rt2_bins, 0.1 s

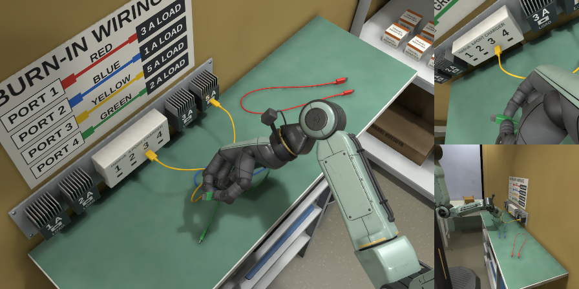R 358 -327 102, 69 60 -40, 34 -76 -55, 0, tips 22 44 128, 25 67 130, 8 54 76, -14 52 68. Base. Camera 443 101 928, -12 -55 -82, -98 21 0

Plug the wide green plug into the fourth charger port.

0 129 126 130 140 129 120 255 129 130 126 128 126 126 128 128 128 128 128 128 128 128 128
